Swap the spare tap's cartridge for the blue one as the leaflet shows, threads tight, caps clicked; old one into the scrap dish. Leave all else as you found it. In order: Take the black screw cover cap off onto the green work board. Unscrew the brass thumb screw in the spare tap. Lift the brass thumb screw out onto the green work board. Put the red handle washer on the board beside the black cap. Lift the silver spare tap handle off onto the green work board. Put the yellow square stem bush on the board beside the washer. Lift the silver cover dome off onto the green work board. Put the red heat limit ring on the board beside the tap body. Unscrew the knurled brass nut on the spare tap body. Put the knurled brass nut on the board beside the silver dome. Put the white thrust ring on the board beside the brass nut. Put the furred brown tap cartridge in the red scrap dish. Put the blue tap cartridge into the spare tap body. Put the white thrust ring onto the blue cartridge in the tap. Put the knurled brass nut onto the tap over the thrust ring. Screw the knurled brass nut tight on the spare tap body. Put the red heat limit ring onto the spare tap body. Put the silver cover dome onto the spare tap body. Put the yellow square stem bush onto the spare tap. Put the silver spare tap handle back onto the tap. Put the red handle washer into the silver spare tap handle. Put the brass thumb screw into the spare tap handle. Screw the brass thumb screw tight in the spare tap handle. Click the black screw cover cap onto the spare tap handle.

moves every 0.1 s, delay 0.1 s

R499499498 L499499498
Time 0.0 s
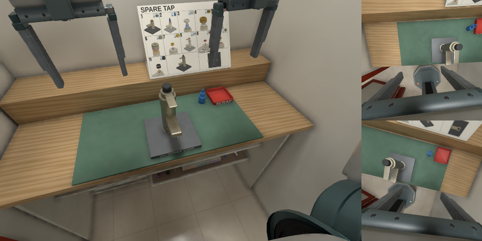C546 R539556364500600500593500537128e615504330 L451554336500600500593500537128e385499283 E478546

R499498498
R497494498
R494487498500501499500
R490479498500502498500e483481500
R486470497500502497500e476471497
R482461495500503496500e470464494
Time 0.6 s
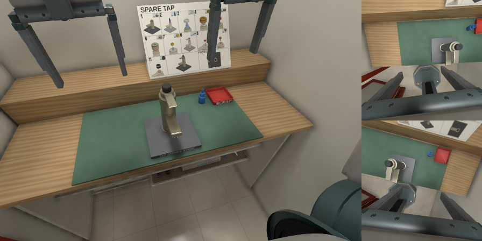C546 R537552364501600500593499536128e613501330 L451554335500600500593500537128e385499283 E478546

R478453493500504496500e465459491
R474446490501505496500e460454487
R472441487502505496500e457451481
R469437482502506496500e454450475
R468435478503506497500e452451470
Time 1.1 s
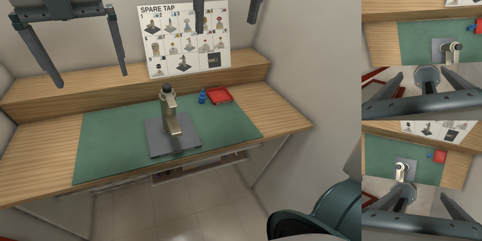C546 R528531361507600500595494530128e599484325 L451554335500600500593500537128e385499283 E478546

R467435475504507497500e452453466
R468437472504506498500e454456464
R469442471504506498500e456461463
R472448470504506499500e460467463
R475455472505505499500e464474466
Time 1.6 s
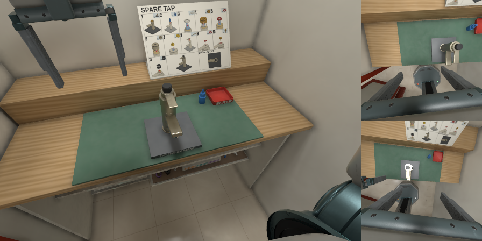C546 R515506351510599504597489521128e581464310 L451554335500600500593500537128e385499283 E478546

R479463475504504500500e470480471
R484471480503503500500e476486478
R489481486502502500500e484491485
R494490492
hold
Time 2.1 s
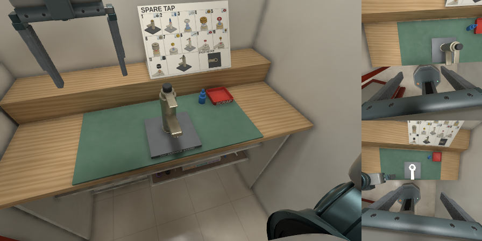C546 R507493343511599508598488515128e570456298 L451554336500600500593500537128e386499283 E478546

hold
R501499498
hold
hold
hold
hold
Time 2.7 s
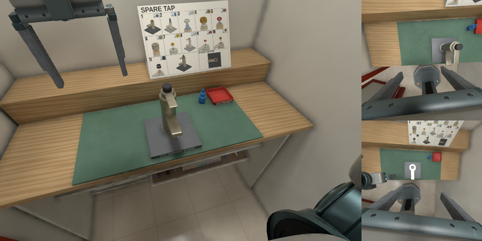C546 R507492342511599508598488515128e569455297 L451554336500600500593500537128e385499283 E478546

R500499498
R500499497
hold
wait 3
R501498499
R501495499e499497502 L501495499e500498501
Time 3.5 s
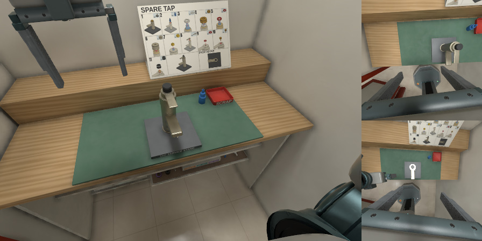C546 R507492342511599508598488515128e569455297 L451554336500600500593500537128e385499283 E478546

R501489499e499491502 L501489499e500492501
R500482498e499483502 L501482499e500484501
R500475498e498477502 L500475499e500478501
R500469498e497474502 L500469498e501473501
R500466498e496473502 L500465498e501471500
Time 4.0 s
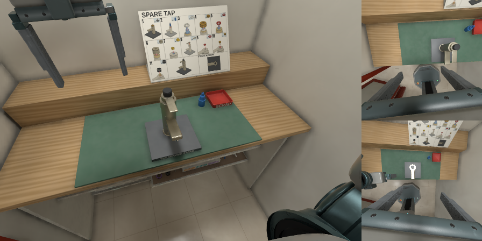C546 R507491342511599508598488515128e569456297 L451554336500600500593500537128e386500283 E478546

R500467498e496473502 L500467499e501472501
R500470499e497473502 L500470499e501473501
R500472499e498473502 L500472499e500474501
R500472499e498473502 L500472499e500474501
R500471498e499473502 L500471498e500474501
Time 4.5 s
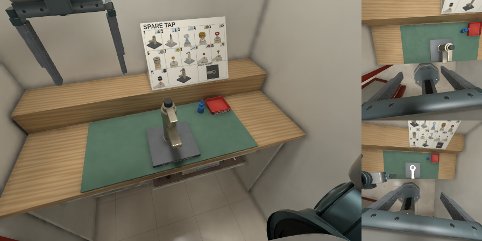C546 R507490342511599508598488515128e568456297 L451552336500600500593500537128e386500283 E478546

R500471498e499473502 L500471498e500474501
R500472498e499473503 L500472498e500474501
R500471499e498473503 L500471499e500473501
R500471499e498473503 L500471499e500473501
R501471499e499473502 L501471499e500473501
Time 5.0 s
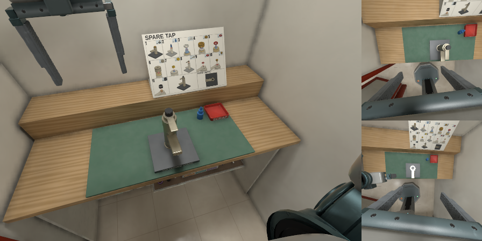C546 R507490342511599508598488515128e568456297 L451552336500600500593500537128e386500283 E478546

R501472498e499473502 L501472498e500474501
R501472498e499473502 L501473498e500474501
R500475498e499473502 L500475498e499475502
R500479498e501474502 L500479499e499478502
R500486499e501482503 L500486499e499485502
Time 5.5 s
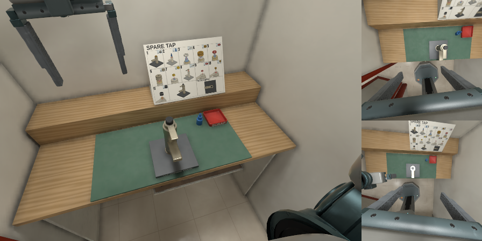C546 R507491342511599508598488515128e568456297 L451553335500600500593500537128e386500283 E478546

hold
hold
hold
hold
hold
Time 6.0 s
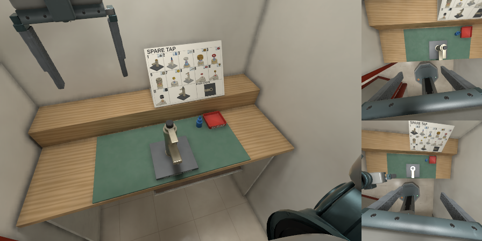C546 R507492342511599508598488515128e569455297 L451554336500600500593500537128e385499283 E478546

hold
B501498497
R500499498 B504490487
B509477472
B514465456
B517455444
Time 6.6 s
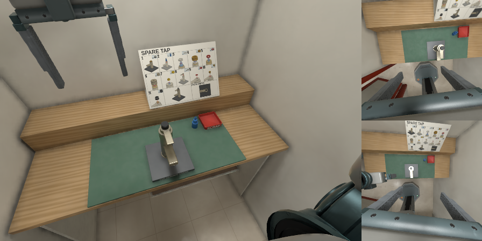C545 R507491342512599509598487515128e572455299 L451554336501600501593499537128e388499285 E478546

B519448435
R506500500500500501500 B520444431
B520444430
B519448434
B517454441
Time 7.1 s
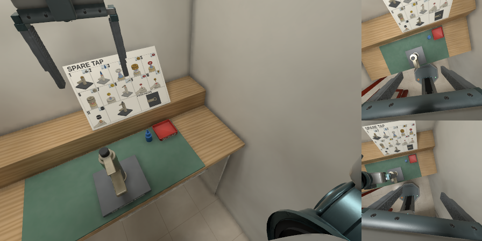C546 R507492342511599508598488515128e569455295 L451554335500600499593501537128e385499281 E478546

B514463452
B510474466
B505487482
hold
hold
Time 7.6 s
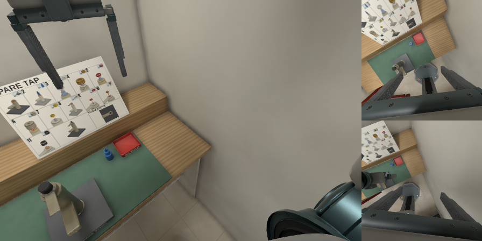C546 R506492341510599508598489515128e566455294 L450554335499600499593501537128e383499281 E478546

hold
hold
hold
hold
hold
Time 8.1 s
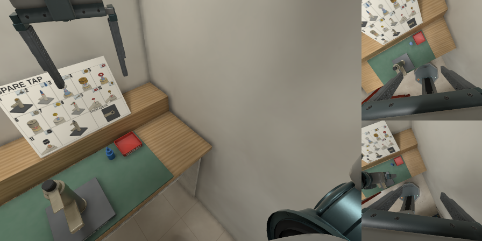C546 R507492342511599509598488515128e570455297 L451554336500600500593500537128e386499284 E478546

hold
hold
L498499497 E503500
E518503
R501500500 E546507
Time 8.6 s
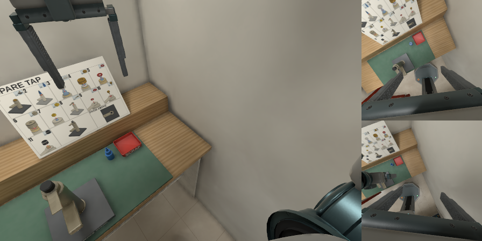C546 R507492342511599509598488515128e570455297 L451554336500600500593500537128e386499283 E479546

E580512
E611517
E634520
E646522
E645522
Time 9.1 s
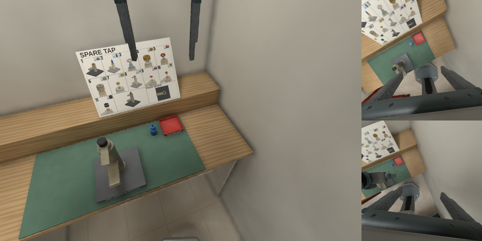C549 R553491330513599503595488473128e591454263 L500553348500600500600500495128e418498327 E503549

E631520
E606516
E572511
hold
hold
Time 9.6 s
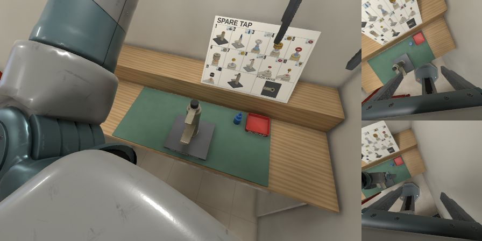C555 R603489279513599494559488420128e592452203 L572551326500600500576500435128e495496360 E541555

hold
hold
hold
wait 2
L491504504500499500462
L481509510500497500500
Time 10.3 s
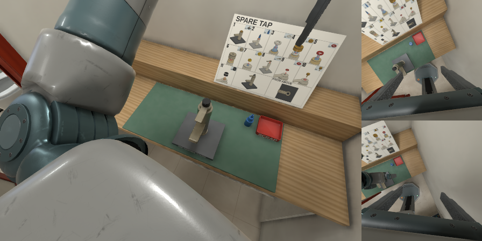C556 R606489273512599493554488417128e590452198 L577551322500600500572500430128e502496360 E544556

L466518519500495500500
L455524526500493500500
L447530531500492500500e448520528
L445533532500491500500e443522527
L445536531500491500500e442524525
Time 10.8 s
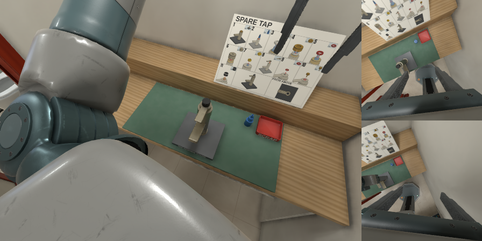C556 R606489273512599494554488417128e590452198 L564559330500600500577500436090e489501368 E544556

L446538530500491500500e443528522
L448541529500492501500e444529519
L450543529500492501500
L452545528500492501500
L454548526500491500500
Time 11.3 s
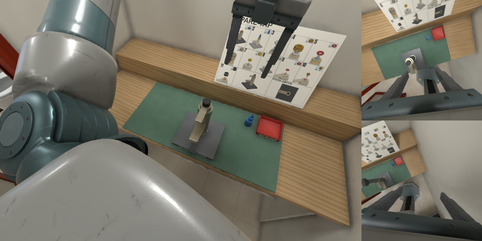C556 R606489273512599493554488417128e590452198 L542575343500600500584500446090e465512377 E544556

L457552523500491500500
L462554520500492500500e458536505
L471553515500493500500e469531503
L479548511500495500500e478527502
L488539505e489521502
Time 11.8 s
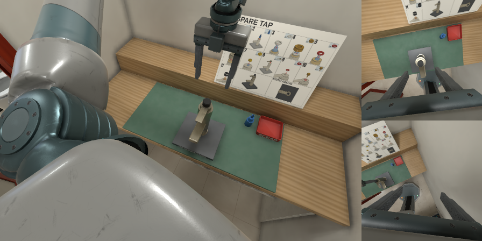C556 R606489273512599493554488417128e591452198 L526597353501600500590499456090e445527380 E544556

L494528502
L498516500501499500500
L499507499
hold
hold
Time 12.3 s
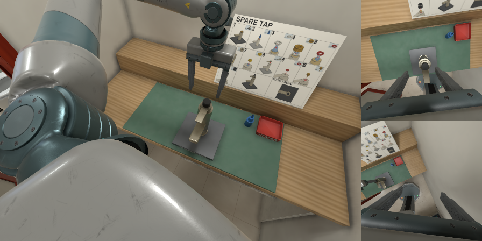C556 R606489273512599493554488417128e591452198 L522609355500600500591500459090e442533381 E544556

hold
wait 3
L501498498
L501498497
L501498497
hold
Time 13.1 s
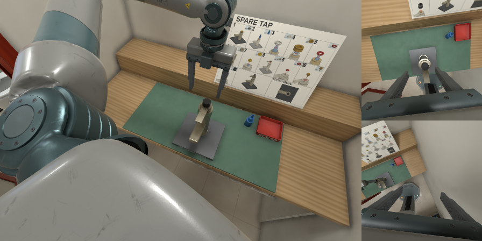C556 R606489273512599493554488417128e591452198 L523609355500600500591500459090e442533381 E544556

hold
hold
L502505498500500500460
L505513497500501500460
L509523496500501501469
L511528496
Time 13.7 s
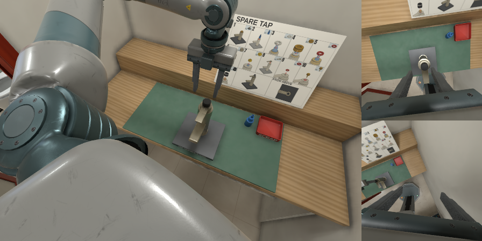C556 R606489273512599493554488417128e591452198 L523610355500600500591500459050e443534381 E544556

L509529497
L505527497
L501521497
L499515498e502506501
L499508498e500502501
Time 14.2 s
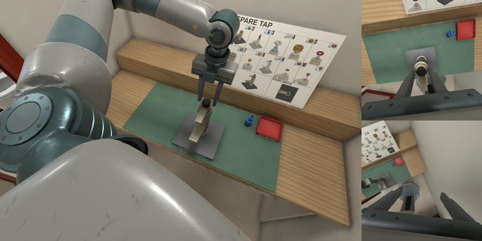C556 R606489273512599493554488417128e590452198 L526622354499600500591501458047e448540383 E544556

hold
hold
L500500499500500500476
hold
hold
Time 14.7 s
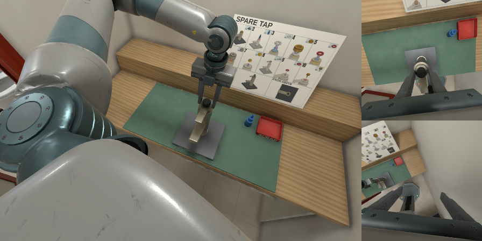C556 R606489273512599493554488417128e591452198 L526624354499600500591501458031e448540383 E544556

hold
hold
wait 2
L500493498
L500486498
L499474499
